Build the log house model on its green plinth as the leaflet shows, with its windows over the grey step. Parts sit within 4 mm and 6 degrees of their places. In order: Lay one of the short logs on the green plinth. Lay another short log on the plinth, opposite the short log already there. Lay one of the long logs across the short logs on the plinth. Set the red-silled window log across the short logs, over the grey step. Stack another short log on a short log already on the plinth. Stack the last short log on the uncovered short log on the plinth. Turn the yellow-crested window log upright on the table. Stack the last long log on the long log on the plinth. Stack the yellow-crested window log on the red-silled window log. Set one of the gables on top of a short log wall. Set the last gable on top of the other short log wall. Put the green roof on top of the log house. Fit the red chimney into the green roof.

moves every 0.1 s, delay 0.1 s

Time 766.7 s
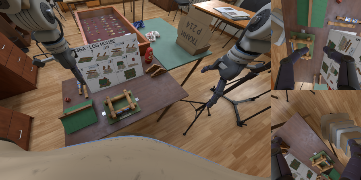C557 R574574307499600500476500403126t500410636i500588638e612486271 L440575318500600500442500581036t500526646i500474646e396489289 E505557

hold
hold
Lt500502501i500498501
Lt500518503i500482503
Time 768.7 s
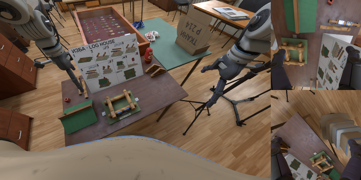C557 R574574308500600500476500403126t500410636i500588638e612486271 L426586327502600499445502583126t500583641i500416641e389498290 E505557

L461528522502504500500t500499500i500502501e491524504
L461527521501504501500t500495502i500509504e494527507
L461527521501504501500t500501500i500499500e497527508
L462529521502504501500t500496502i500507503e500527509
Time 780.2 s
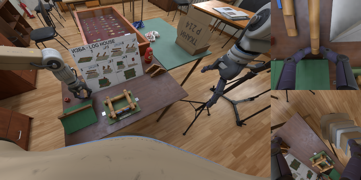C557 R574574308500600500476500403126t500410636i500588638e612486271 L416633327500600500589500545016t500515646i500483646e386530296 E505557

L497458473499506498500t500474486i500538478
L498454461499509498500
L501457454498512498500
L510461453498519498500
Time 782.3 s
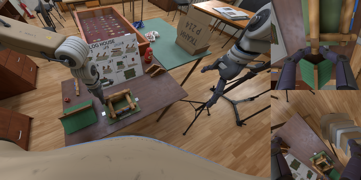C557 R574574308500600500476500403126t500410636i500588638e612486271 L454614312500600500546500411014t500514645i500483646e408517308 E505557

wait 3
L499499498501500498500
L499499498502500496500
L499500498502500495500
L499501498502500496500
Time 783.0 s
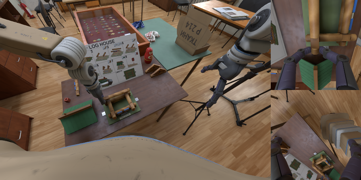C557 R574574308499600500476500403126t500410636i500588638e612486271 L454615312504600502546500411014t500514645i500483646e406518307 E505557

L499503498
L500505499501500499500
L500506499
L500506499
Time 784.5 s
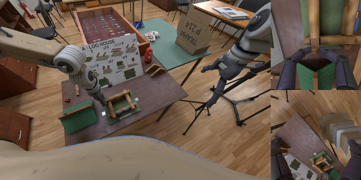C557 R574574308500600500476500403126t500410636i500588638e612486271 L454620312507600504546500411015t500514645i500483646e403523307 E505557

Lt500503500i500497500
Lt500504500i500496500
Lt500508500i500494500
Li500496500
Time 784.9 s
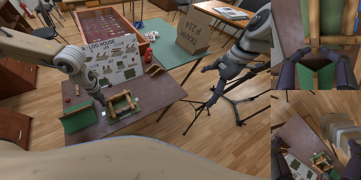C557 R574574308500600500476500403126t500410636i500588638e612486271 L454620312507600504546500411023t500519645i500479646e403523307 E505557

Lt500504500
hold
hold
L499491499t500507500i500493500
L497482500500498500500t500512500i500488500
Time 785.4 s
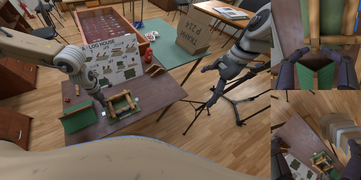C557 R574574308500600500476500403126t500410636i500588638e612486271 L454620312507600504546500411032t500524646i500476646e403523307 E505557

L485474505499488499500e482480489
L471472512497476498500
L456480519497470497500
L446491523498468497500
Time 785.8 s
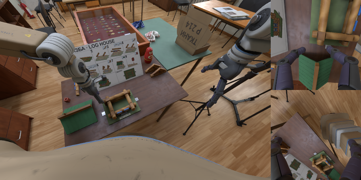C557 R574574308499600500476500403126t500410636i500588638e612486271 L447610315508600503561498421054t500536646i500465646e395515302 E505557

L443500524498468498500
L442503526498468499500
L444505526499470500500
L445506527499470501500e490505491
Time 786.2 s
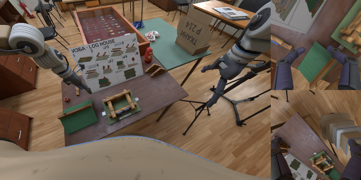C557 R574574308500600500476500403126t500410636i500588638e612486271 L424609326511599504591492459055t500536646i500464646e380518290 E505557

L447509530498469502500e502504503
L450513533497468503500
L459519535496466504500
L471523534496467506500
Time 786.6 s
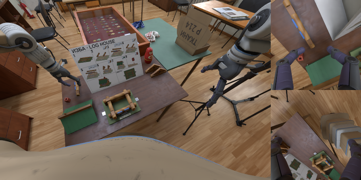C557 R574574308500600500476500403126t500410636i500588638e612486271 L400614339507600504600492505055t500536646i500464646e379521289 E505557

L485524525497476506500
L496521512499488504500
L501511503500496502500
hold
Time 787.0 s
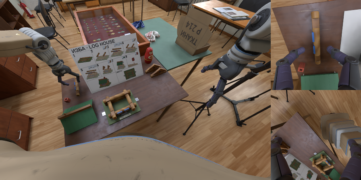C557 R574574307500600500476500403126t500410636i500588638e612486271 L391624349501600500592499540055t500536646i500464646e390529299 E505557

L502499499
hold
hold
hold
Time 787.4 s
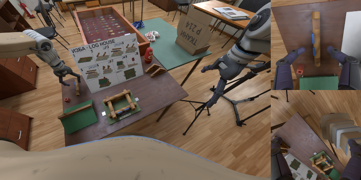C557 R574574308500600500476500403126t500410636i500588638e612486271 L391625349500600500591500541055t500536646i500464646e391530300 E505557

L502498499
hold
L502498498
hold
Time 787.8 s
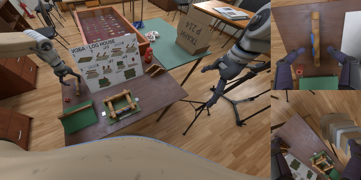C557 R574574308500600500476500403126t500410636i500588638e612486271 L391625350500600500592500540055t500536646i500464646e391530300 E505557

hold
hold
L501505499t500496500i500505500
L501512499
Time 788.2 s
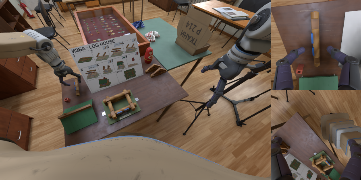C557 R574574308500600500476500403126t500410636i500588638e612486271 L391626350500600500592500540055t500536646i500464646e391530300 E505557

L501515498t500496500
L501513498t500496500i500505500
L501510498t500496500
L501507498t500496500i500504500
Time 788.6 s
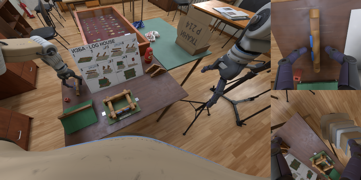C557 R574574308500600500476500403126t500410636i500588638e612486271 L392632349500600500592500540044t500530646i500470646e393534301 E505557

L500503499t500496500i500504500
Lt500496500i500504500
Lt500496500i500504500
L501498498t500496500i500504500
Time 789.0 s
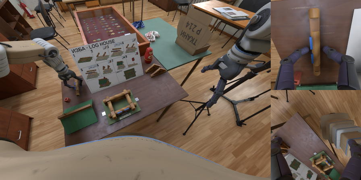C557 R574574308500600500476500403126t500410636i500588638e612486271 L392634350500600500592500540034t500525646i500475646e394536302 E505557

Lt500496500i500504500
Lt500496500i500504500
Lt500496500i500504500
Lt500496500i500504500
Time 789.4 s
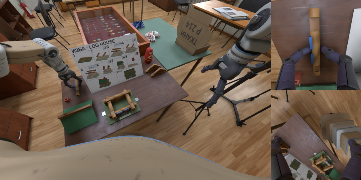C557 R574574308500600500476500403126t500410636i500588638e612486271 L392634350500600500592500540024t500520646i500480646e393536302 E505557

Lt500496500i500504500
Lt500496500i500504500
L500498498t500499500i500503499
Lt500494498i500511496
Lt500489495i500517492
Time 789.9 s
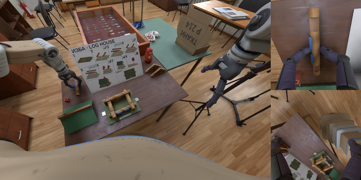C557 R574574308500600500476500403126t500410636i500588638e612486271 L392634350500600500592500540018t500517646i500482647e393535301 E505557

Lt500488495i500518493
Lt500487495i500518493
hold
L501494498
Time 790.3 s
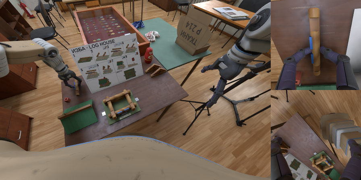C557 R574574308500600500476500403126t500410636i500588638e612486271 L391634349500600500592500540016t500516646i500484646e393535301 E505557

L501486498
L503476491500494498500
L509466479501485496500
L518463467501478494500
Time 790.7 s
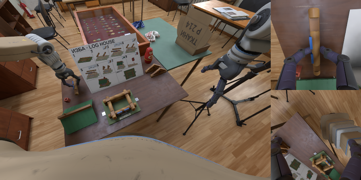C557 R574574307500600500476500403126t500410636i500588638e612486271 L392627347502600500589498546016t500516646i500484646e390532299 E505557

L529467460500475493500
L540474461499474495500
L550480466497474496500
L556483472496475497500e507493507
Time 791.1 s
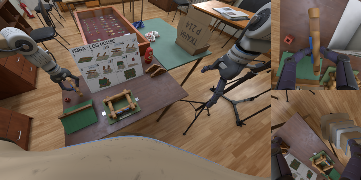C557 R574574308500600500476500403126t500410636i500588638e613486271 L407614332509600504565491575016t500516645i500484646e376526287 E505557

L558486476496477499500e517490518
L561487477496477499500e525488524
L561489477496477500500e531490528
L559490477496477501500e540485530
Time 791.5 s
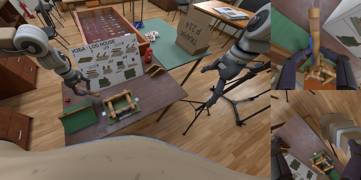C557 R574575308500600500476500403126t500410636i500588638e612486271 L431609322509600503535494593016t500516645i500484646e381523292 E505557

L560492477496477501500e547485530
L559494476496477501500e553488527
L559495474497476502500e560489524
L557498473498474502500e563493519
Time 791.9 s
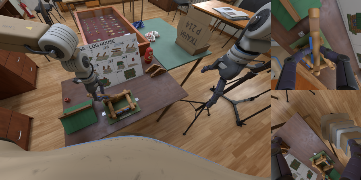C557 R574574308500600500476500403126t500410636i500588638e612486271 L457607313506600500502500600016t500516645i500484646e401516305 E505557

L556502472499472502500
L546508476499474502500
L530515482499479502500e545507502
L517516489500486501500e529503500
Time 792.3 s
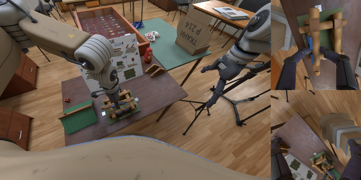C557 R574575308500600500476500403126t500410636i500588638e612486271 L479609303501600500464500593016t500516645i500484646e428516312 E505557

L506512496500493500500
L500508498
hold
hold
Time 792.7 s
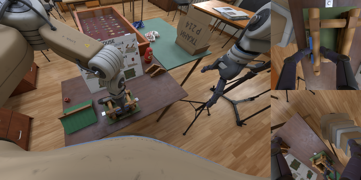C557 R574574308500600500476500403126t500410636i500588638e612486271 L482614301500600500455500590016t500516645i500484646e436518312 E505557

hold
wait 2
L498499499
L497499500
hold
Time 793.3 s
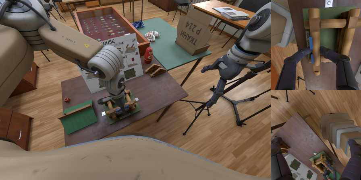C557 R574574308499600500476500403126t500410636i500588638e612486271 L481614301501600500456500590016t500516645i500484646e436518312 E505557

L499499499
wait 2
L499503499
L499506499
L499507499
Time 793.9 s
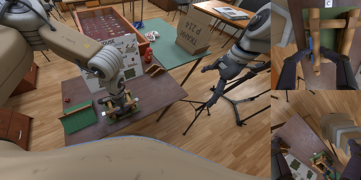C557 R574574308499600500476500403126t500410636i500588638e612486271 L481615301501600500456500590016t500516645i500484646e436519312 E505557

L499507499
L500506499
L500505499
L499503499
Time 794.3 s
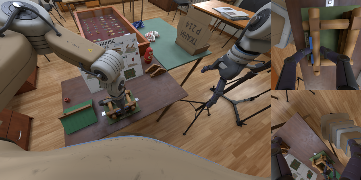C557 R574574308499600500476500403126t500410636i500588638e612486271 L481619301501600500456500590016t500516645i500484646e436522312 E505557

L499502499
L499501499
hold
hold
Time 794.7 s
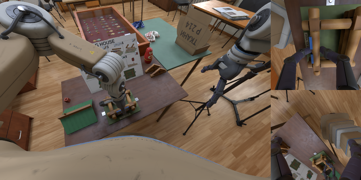C557 R574574308499600500476500403126t500410636i500588638e612486271 L481620301501600500456500590016t500516645i500484646e437523312 E505557

Lt500494498i500509497
Lt500499500i500501500
Lt500502500i500498500
Lt500504500i500496500
Lt500509500i500492500
Lt500508500
hold
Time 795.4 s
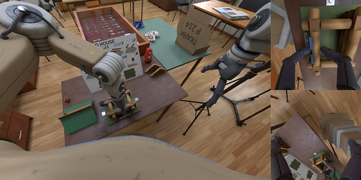C557 R574574308499600500476500403126t500410636i500588638e612486271 L481620301501600500456500590026t500521646i500479646e437523312 E505557

hold
hold
hold
L499491499
L497481500500501500500
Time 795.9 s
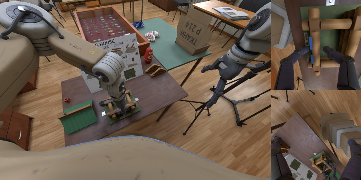C557 R574574308499600500476500403126t500410636i500588638e612486271 L481620301501600500456500590036t500526646i500474646e437523312 E505557

L492469503500506500500
L485461506499512500500
L474459510498516500500
L467462514498518500500e462470489
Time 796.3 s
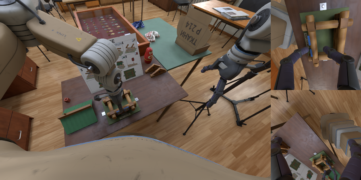C557 R574574308499600500476500403126t500410636i500588638e612486271 L478608303501600500464500593036t500526646i500474646e431514311 E505557

L461463516499519501500
L459465516500519501500
L459466516500519501500e463475479
L459466516500518500500e467473474
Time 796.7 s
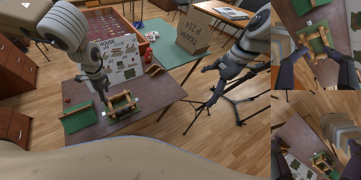C557 R574574308499600500476500403126t500410636i500588638e612486271 L462592309500600498491502600036t500526646i500474646e413502305 E505557

L459467516501517500500e468478474
L461469514501516500500e473485477
L470476510501513501500e483488482
L481485507501509501500e494488487
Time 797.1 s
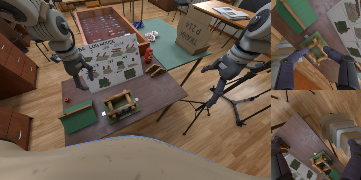C557 R574574308499600500476500403126t500410636i500588638e612486271 L445579317501600499517501599036t500526646i500474646e398492293 E505557

L491492503
L497496500
hold
hold
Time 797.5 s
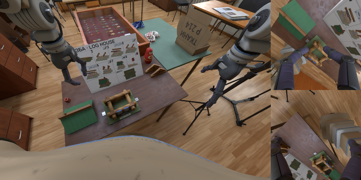C557 R574574308500600500476500403126t500410636i500588638e612486271 L439575319500600500525500597036t500526646i500474646e396489289 E505557

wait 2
L501499499
hold
L501499499
hold
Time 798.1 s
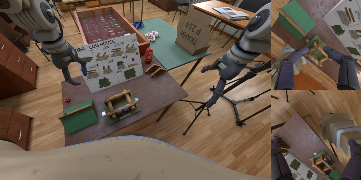C557 R574574308500600500476500403126t500410636i500588638e612486271 L440575319500600500525500597036t500526646i500474646e396489289 E505557

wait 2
B500499502
B500498511
B501497523
B501495535
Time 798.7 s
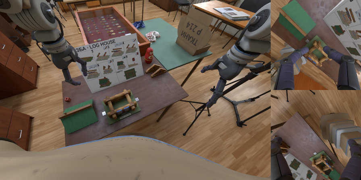C557 R574574308500600500476500403126t500410636i500588638e612486271 L440575319500600500525500597036t500526646i500474646e396489289 E505557

B501492547
B502491556
B502490564
B502489570
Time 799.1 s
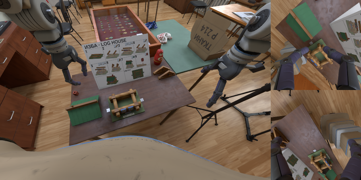C557 R574574308500600500476500403126t500410636i500588638e612486271 L440575319500600500525500597036t500526646i500474646e396489289 E505557

B502488574
B503488576
B503488579
B502488575
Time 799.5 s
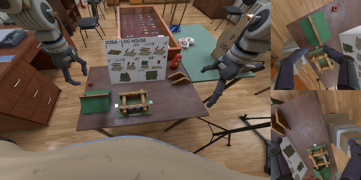C557 R574574308500600500476500403126t500410636i500588638e612486271 L440575319500600500525500597036t500526646i500474646e396489289 E505557

B502488571
B502490564
B502491558
B501492549
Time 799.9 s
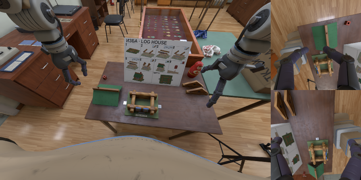C557 R574574308500600500476500403126t500410636i500588638e612486271 L440575319500600500525500597036t500526646i500474646e396489289 E505557

B501494537
B501496525
B500498513
hold
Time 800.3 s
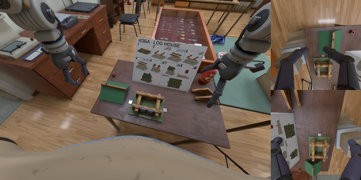C557 R574574308500600500476500403126t500410636i500588638e612486271 L440575319500600500525500597036t500526646i500474646e396489289 E505557

hold
hold
hold
R507503501501500500500t500507505i500492505
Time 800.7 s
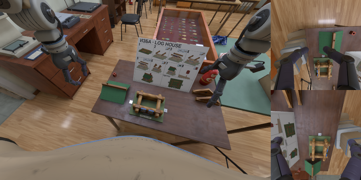C557 R574574308500600500476500403126t500410636i500588638e612486271 L440575319500600500525500597036t500526646i500474646e396489289 E505557

R515509503502500500500t500512508i500487508
R526516506503500499500t500512508i500488508e517517499
R536522508505500499500t500511505i500489505e524525497
R542527509506500499500t500509502i500488502
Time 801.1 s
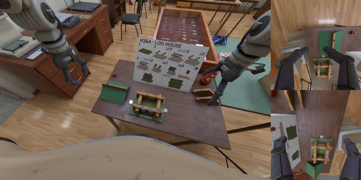C557 R581578310500600502476502403126t500421644i500578644e617490271 L440575319500600500525500597036t500526646i500474646e396489289 E505557

R544528510507500498500t500507501i500488501e525529491
R544528510507500498500t500504500i500488500e523531490
R543528509507500498500t500504500i500489500e522533488
R541529509507500497500t500510500i500489500e520533488
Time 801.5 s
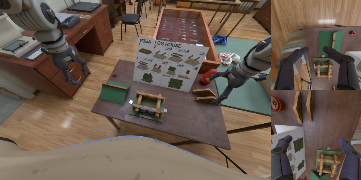C557 R599591315501599511476511404115t500431646i500563647e628502266 L440575319500600500525500597036t500526646i500474646e396489289 E505557

R540531508508501497500t500510500i500489500e518535487
R535533507508501497500t500509500i500489500e515535487
R529535505507500497500t500507500i500489500e511532489
R517529503505500498500t500507500i500488500e506524494
